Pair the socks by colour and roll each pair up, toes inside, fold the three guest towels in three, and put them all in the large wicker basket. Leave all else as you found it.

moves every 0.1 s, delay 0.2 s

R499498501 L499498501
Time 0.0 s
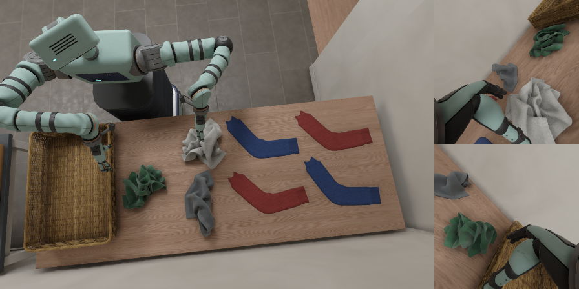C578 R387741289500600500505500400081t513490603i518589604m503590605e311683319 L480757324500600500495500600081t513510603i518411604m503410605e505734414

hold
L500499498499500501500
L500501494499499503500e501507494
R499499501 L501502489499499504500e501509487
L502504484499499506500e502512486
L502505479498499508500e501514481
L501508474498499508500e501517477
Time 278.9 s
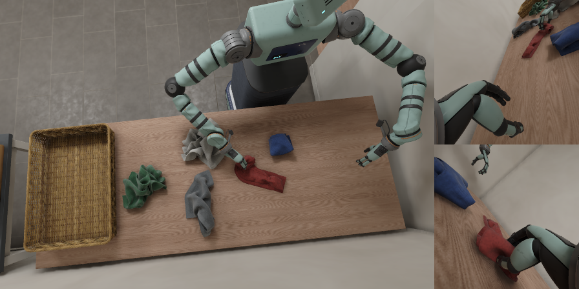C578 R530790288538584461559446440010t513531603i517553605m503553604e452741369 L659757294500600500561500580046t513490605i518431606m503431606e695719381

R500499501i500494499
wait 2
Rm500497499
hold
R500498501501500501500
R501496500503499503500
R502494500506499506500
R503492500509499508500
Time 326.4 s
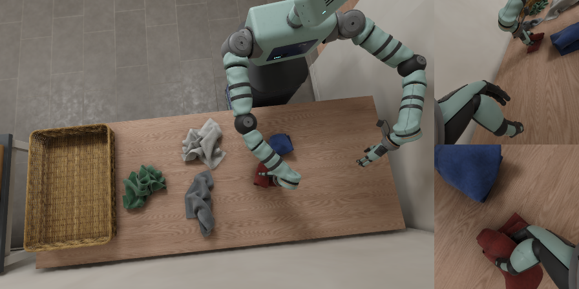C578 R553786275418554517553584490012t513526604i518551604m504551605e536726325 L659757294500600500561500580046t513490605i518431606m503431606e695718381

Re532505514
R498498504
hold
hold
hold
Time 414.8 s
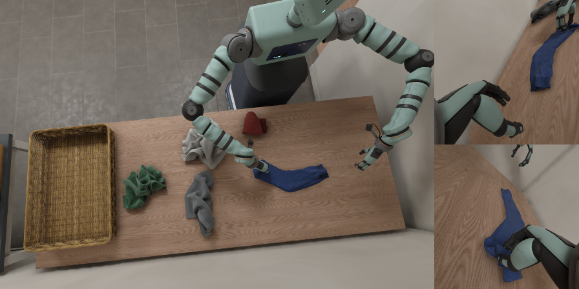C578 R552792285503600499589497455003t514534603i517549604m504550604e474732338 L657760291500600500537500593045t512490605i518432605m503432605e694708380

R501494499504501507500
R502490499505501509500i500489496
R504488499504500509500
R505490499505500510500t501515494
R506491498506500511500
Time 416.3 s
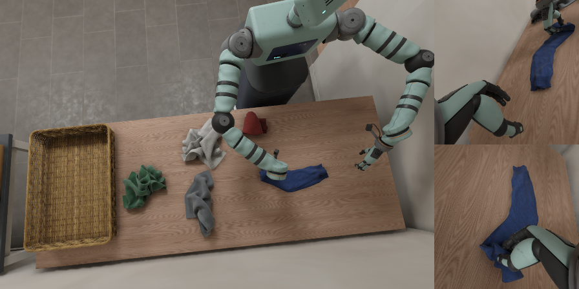C578 R560785280451583526574556463002t514534603i518548604m503548604e511721322 L657760291500600500537500593045t512490605i518432605m503432605e694708380

R505499499503500507500
hold
hold
R499498501i500489495
hold
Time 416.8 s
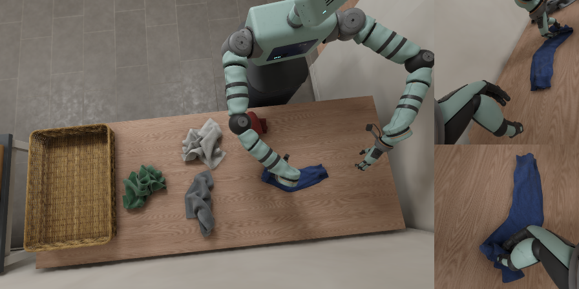C578 R563785279441574531566567466002t514533604i517548605m503548604e521721322 L657760291500600500537500593045t512490605i518432605m503432605e694708380

hold
R501499501t501518492m501495499
R502500500i498489496
R503500499499499499500
R504500499498499497500
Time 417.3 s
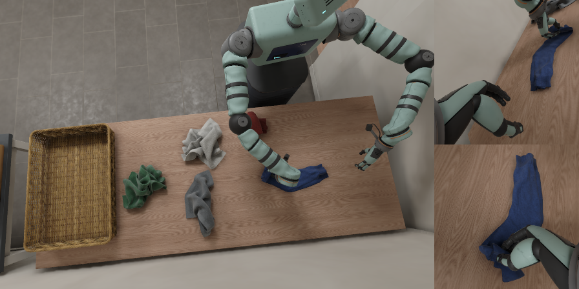C578 R563785279441574531566567466002t514533604i519548604m503548604e523721322 L657760291500600500537500593045t512490605i518432605m503432605e694708380

R504500499497500495500
R503500499496500493500
R501500500496500492500t501513495i500491497m500497499
R501500500495500490500t500502499i501498499m500501500
R501499500494500489500t499495501i501503501m500504501
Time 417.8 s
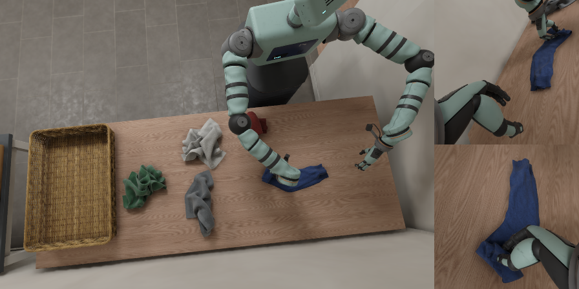C578 R566786277447580527572559464002t514533604i517548605m504547604e519722322 L657760291500600500538500593045t512490605i518432605m503432605e694708380

R500499501494500489500t499494501
R500499500495500489500t499491500i500507500m500506500
R501500500495500489500t499495500i500503500m500502500
R501499500494500489500t500495500i500505500m500505500
R500499500494500488500t500498500i500502500m500502500
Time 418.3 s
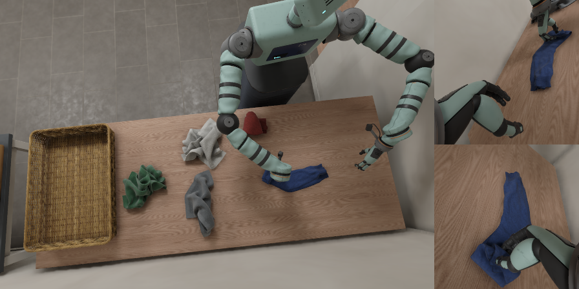C578 R567787276464592518582540458013t513526604i518552605m504552605e507724323 L657760291500600500537500593045t512490605i518432605m503432605e694708380

R500499501494500488500t500496500i500504500m500505500
R501499501494500489500t500498500i500502500m500502500
R501499500495500489500t500495500i500505500m500505500
R501499500496500490500t500497500i500502500m500502500
R501500500496500492500t500495500i500505500m500505500
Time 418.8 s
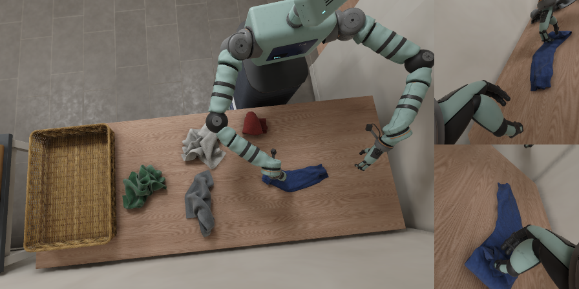C578 R569787276485599507588516455022t513522604i518557605m504557605e496729326 L657760291500600500537500593045t512490605i518432605m503432605e694708380

R501500500497500495500t500498500i500502500m500502500
R502500500t500495500i500505500m500505500
R503500500t500498500i500502500m500502500
R503500500501500502500t500494500i500506500m500506500
R503500500502500504500t500498500i500502500m500502500
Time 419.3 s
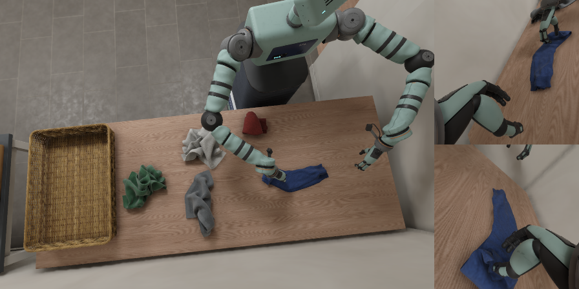C578 R570788275495600502589505455033t513517604i518562605m504563605e494731328 L657760291500600500537500593045t512490605i518432605m503432605e694708380

R503500499502500505500t500493500i500506500m500506500
R503500499502500505500t500497500i500501500m500501500
R503500500502500503500t500495500i500505500m500504500
R502500500501500502500t500498500i500502500m500502500
R502500500501500502500
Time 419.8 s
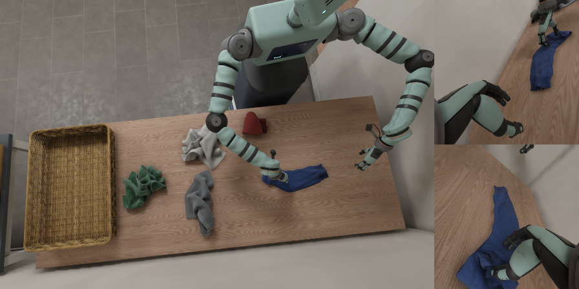C578 R572789274488599506588513455044t512511604i518568605m504568605e500730326 L657760291500600500537500593045t512490605i518432605m503432605e694708380

R502499500t500503500i500498500m500498500
R502499500t501509500i500495500
R501499500t501516498i500491499m500495499
R501499500t502522496i499486498m500493499
R502498500500500501500t501520495i499487497m500491498
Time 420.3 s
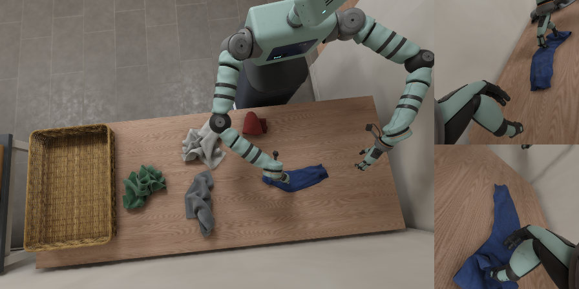C578 R573790273486599507588516455041t513513605i518566605m504567605e502730325 L657760291500600500537500593045t512490605i518432605m503432605e694708380

R502498500t501514496i500489498m500491499
R501499500500500501500t500507499m500493499
R501499500t500500501i500498500m500496500
R502498500501500501500t499497502i500501501
R502498500501500502500t499486504i500507503m500502502
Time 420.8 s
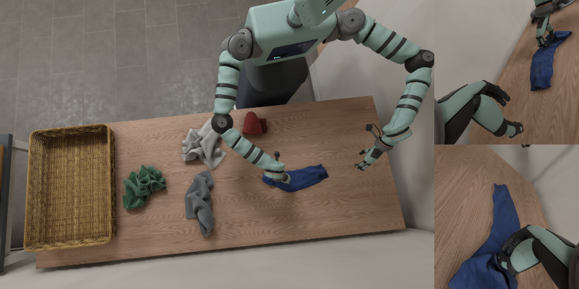C578 R574790273484598508588517455005t514535600i518550603m504556603e505730325 L657760291500600500537500593045t512490605i518432605m503432605e694708380

R502498500501500502500t499488503i500506502m500502501
R501498500501500502500m500501501
R501498501
hold
hold
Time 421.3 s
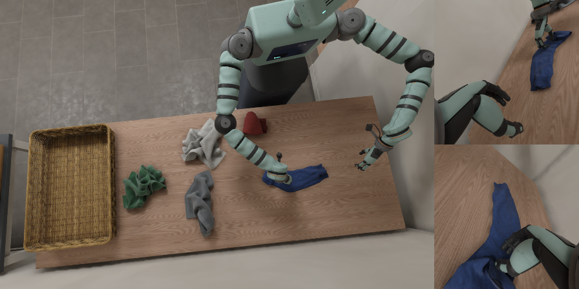C578 R576790272481598510587521456021t513523604i517556605m504557605e508729324 L657760291500600500537500593045t512490605i518432605m503432605e694708380

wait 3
R499499501
R498499501
hold
R499498501
hold
hold
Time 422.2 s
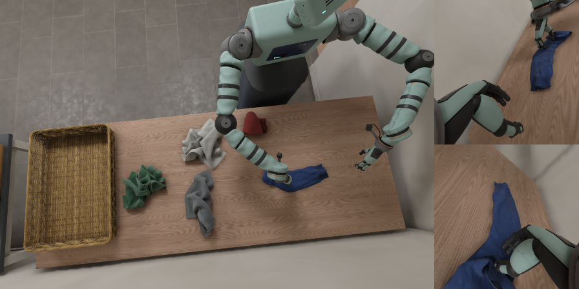C578 R575790272481598510587521456022t513522604i517557605m504557605e508729324 L657760291500600500537500593045t512490605i518432605m503432605e694708380

R499494501
R499490501499501499500e499494499
R499486501498501497500e496493499
R499484501498500496500
R499485501498500496500
R498487501498500496500t500499500m500501500
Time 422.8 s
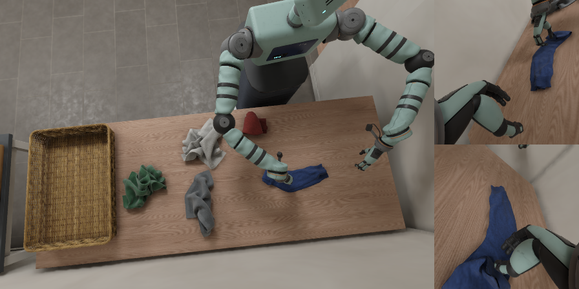C578 R576785272485599507588517455022t513522604i517557605m504557605e505726324 L657760291500600500537500593045t512490605i518432605m503432605e694708380

R498491501498500496500
R496495502499500497500t500497500i500502500m500503500
R491497506499500497500m500502500
R486497509498500497500t500496500i500504500m500503500
R481497511498500497500t500496500i500504500m500503500
